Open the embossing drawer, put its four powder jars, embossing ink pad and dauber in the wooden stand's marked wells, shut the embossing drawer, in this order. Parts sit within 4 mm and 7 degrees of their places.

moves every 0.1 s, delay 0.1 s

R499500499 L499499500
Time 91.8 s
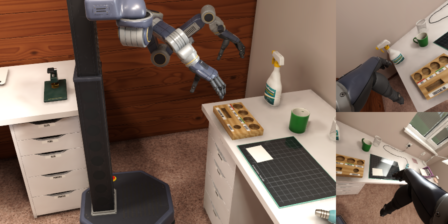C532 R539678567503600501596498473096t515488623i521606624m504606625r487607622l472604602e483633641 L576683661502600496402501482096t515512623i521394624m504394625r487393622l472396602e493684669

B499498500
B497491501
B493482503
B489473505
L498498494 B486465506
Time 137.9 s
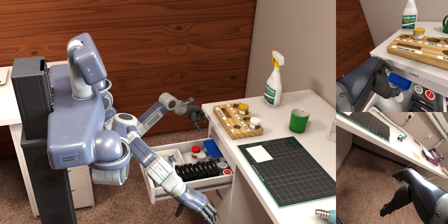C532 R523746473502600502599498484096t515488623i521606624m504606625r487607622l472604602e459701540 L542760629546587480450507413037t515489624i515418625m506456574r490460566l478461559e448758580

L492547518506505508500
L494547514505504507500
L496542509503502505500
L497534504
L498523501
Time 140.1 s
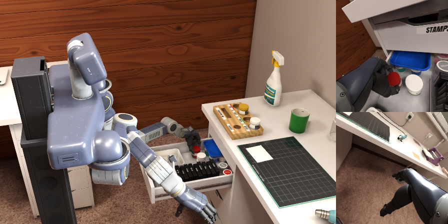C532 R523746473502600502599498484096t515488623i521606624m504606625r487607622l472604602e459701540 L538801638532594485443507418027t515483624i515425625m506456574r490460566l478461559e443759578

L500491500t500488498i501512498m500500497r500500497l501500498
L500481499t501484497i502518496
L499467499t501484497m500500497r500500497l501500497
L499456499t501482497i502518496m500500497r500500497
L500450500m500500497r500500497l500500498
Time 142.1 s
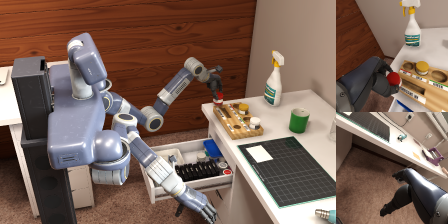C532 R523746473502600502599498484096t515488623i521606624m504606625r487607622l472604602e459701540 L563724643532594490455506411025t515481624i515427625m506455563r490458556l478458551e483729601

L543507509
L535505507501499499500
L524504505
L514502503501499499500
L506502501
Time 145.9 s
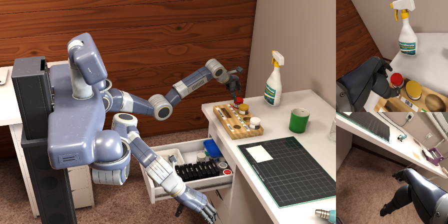C532 R523746473502600502599498484096t515488623i521606624m504606625r487607622l472604602e459701540 L584727647534594491458507409037t515489624i515418625m506456574r490460566l479461559e491717600

L451501479499498500500
L451506478499498500500
L452512478499498500500
L457523479498498500500
L464533480498498500500
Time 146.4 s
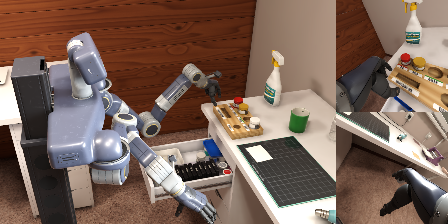C532 R523746473502600502599498484096t515488623i521606624m504606625r487607622l472604602e459701540 L561728637536593491461506408037t515489624i515418625m506456574r490460566l479461559e477738596

L474542483498497500500
L483547485497497499500
L490550488498497499500
L493552489498497499500
L495552490498497499500
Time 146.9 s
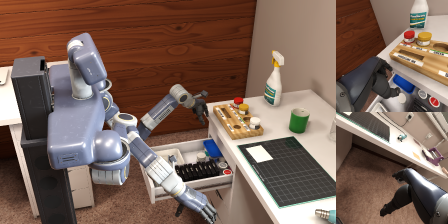C532 R523746473502600502599498484096t515488623i521606624m504606625r487607622l472604602e459701540 L546752628538592489467503406037t515489624i515418625m506456574r490460566l479461559e459753585

L495552491498497499500
L496552491499498499500
L497551492499498499500
L498544495
L498536498
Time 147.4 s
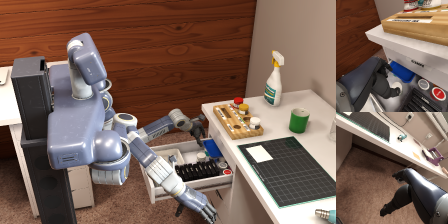C532 R523746473502600502599498484096t515488623i521606624m504606625r487607622l472604602e459701540 L544780623540591488471500404037t515489624i515418625m506456574r490460566l479461559e446759576

L498525499
L499515499
L499507499
hold
L500499500
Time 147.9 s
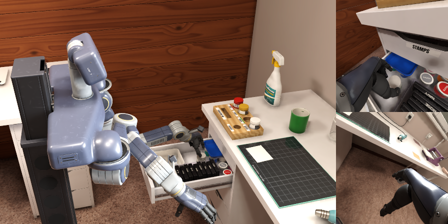C532 R523746473502600502599498484096t515488623i521606624m504606625r487607622l472604602e459701540 L544793623540591488471500404037t515489624i515418625m506456574r490460566l479461559e443760574

hold
hold
hold
L500507500
L500514500
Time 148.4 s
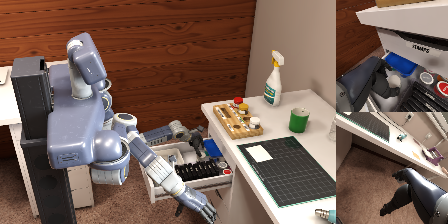C532 R523746473502600502599498484096t515488623i521606624m504606625r487607622l472604602e459701540 L544793623540591488471500404037t515489624i515418625m506456574r490460566l479461559e443759574

L500516500
L499512500t500496500i500504500
L499508500t500495500i500505500
L500504500i500505500
L500501499t500496500i500505500
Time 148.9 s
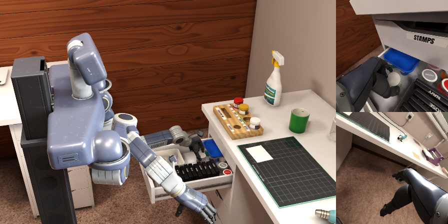C532 R523746473502600502599498484096t515488623i521606624m504606625r487607622l472604602e459701540 L544800623540591488471500404033t515486624i515421625m506456574r490460566l479461559e442760574

Lt500496500i500505500
Li500505500
Lt500501500i501500500
L499497500t501495499i501506499m500500499r500500499
L499490500t501488498i501512498m500500497r500500497l501499498
